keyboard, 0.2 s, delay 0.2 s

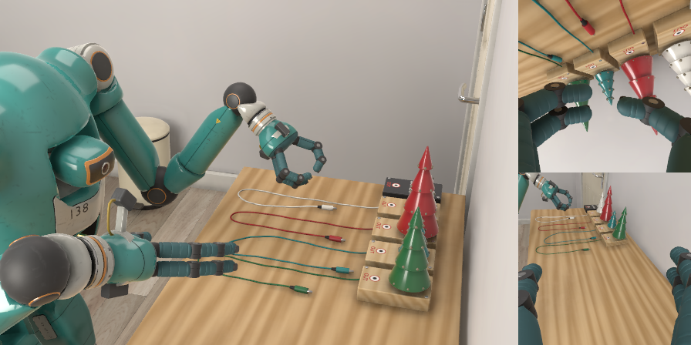R -95 523 814, 58 35 73, 81 -17 -57, 126, tips 0 -75 146, 12 74 147, -12 74 147. L 125 711 1391, 69 58 -44, 66 -25 71, 22, tips 0 20 129, 12 -19 130, -12 -19 130. Base. Camera 846, 0 45 89, 100 -1 0

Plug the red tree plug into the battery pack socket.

L> d4 f4 s6 i1 q6 j8
